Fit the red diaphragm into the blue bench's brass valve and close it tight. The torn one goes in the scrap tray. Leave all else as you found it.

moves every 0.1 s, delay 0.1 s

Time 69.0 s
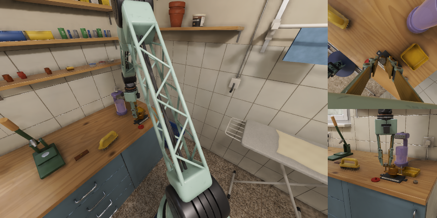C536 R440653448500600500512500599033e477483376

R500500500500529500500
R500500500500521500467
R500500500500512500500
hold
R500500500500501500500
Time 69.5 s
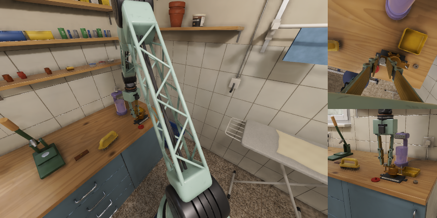C536 R440653448500600500551500586033e477483376

hold
hold
hold
hold
hold
R500500500500487500500
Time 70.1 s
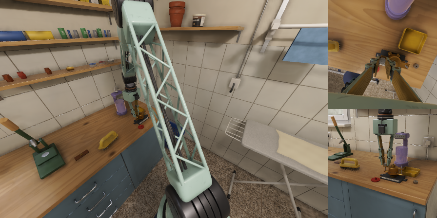C536 R440653448500600500552500586023e477483376

R500500500500474500500
R500500500500467500500
R500500500500463500500
R500500500501461500500
R500500500501461500500
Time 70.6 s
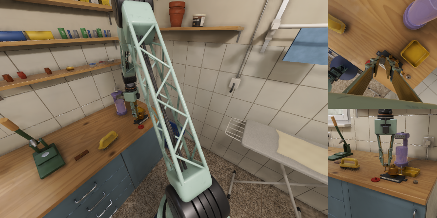C536 R440653448500600500507500600023e477483376

R500500500500460500500
R500500500500459500500
R500500500500459500500
R500500500500460500500
R500500499500461500500
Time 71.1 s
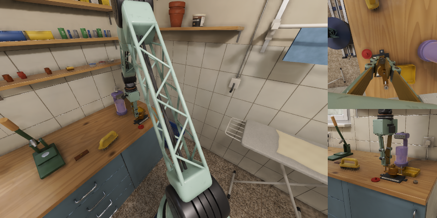C536 R440653448500600500436500576023e477483376

R500500499500461500500
R500500499500461500500
R500500499500461500500
R500500499500460500500
R500500499500461500500
